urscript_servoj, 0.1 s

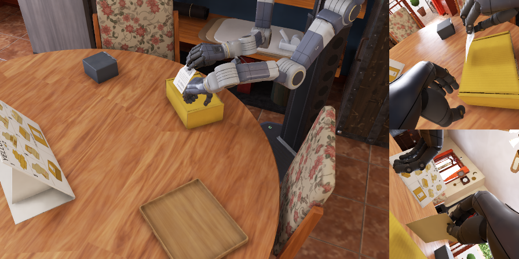R joints -49 19 8 89 -72 -58 38, 566 -13 197, 66 -41 -63, 74 20 64, 0, tips 15 43 124, 22 55 125, 4 54 125, -12 50 122, -27 52 110. L joints 11 57 -7 48 48 -95 -60, 612 145 163, -12 -15 -98, -42 90 -9, 32, tips 15 -24 124, 21 -70 125, 4 -70 125, -13 -71 122, -28 -73 109. Torso joints 600. Base. Camera 1171 1096 1038, -36 -64 -68, -88 48 2
servoj([-0.8576, 0.3352, 0.1336, 1.5530, -1.2638, -1.0105, 0.6638]) # right
rq_move(255) # right
set_thumb([0.015, 0.043, 0.124]) # right
set_index([0.022, 0.055, 0.125]) # right
set_middle([0.004, 0.054, 0.125]) # right
set_ring([-0.012, 0.050, 0.122]) # right
set_little([-0.027, 0.052, 0.110]) # right
servoj([0.1889, 0.9916, -0.1170, 0.8432, 0.8463, -1.6660, -1.0443]) # left
rq_move(171) # left
set_thumb([0.015, -0.024, 0.124]) # left
set_index([0.021, -0.070, 0.125]) # left
set_middle([0.004, -0.070, 0.125]) # left
set_ring([-0.013, -0.071, 0.122]) # left
set_little([-0.028, -0.073, 0.109]) # left
set_torso([0.600])
set_base([0.000, 0.000, 0.0000])

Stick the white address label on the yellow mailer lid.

servoj([-0.8550, 0.3347, 0.1350, 1.5554, -1.2605, -1.0076, 0.6602]) # right
set_thumb([0.014, 0.051, 0.121]) # right
set_index([0.021, 0.049, 0.123]) # right
set_middle([0.004, 0.050, 0.123]) # right
rq_move(170) # left
set_ring([-0.012, -0.070, 0.122]) # left
set_base([0.000, 0.000, 0.0001])
